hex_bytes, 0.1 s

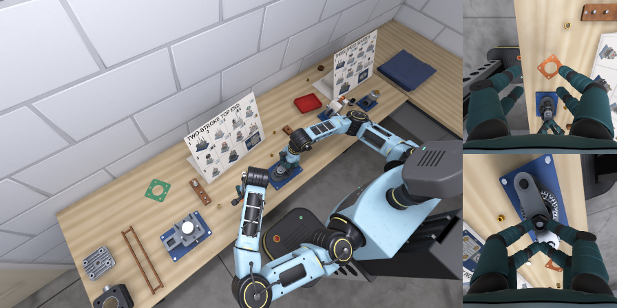R 309 952 456, 0 100 -1, 28 -1 -96, 16, tips 19 -16 131, 19 16 130, -19 5 127, -19 -5 126. L 106 848 247, 0 100 0, -60 0 80, 53, tips 19 35 131, 19 -35 131, -19 -35 131, -19 35 131. Base. Camera 1068, 4 88 46, 100 -4 0

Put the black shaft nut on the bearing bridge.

8007C77FF80B7EFA81FDD80080080080080080080080080080080080080080080080080080086B800800800800800800800800800800800800800800800
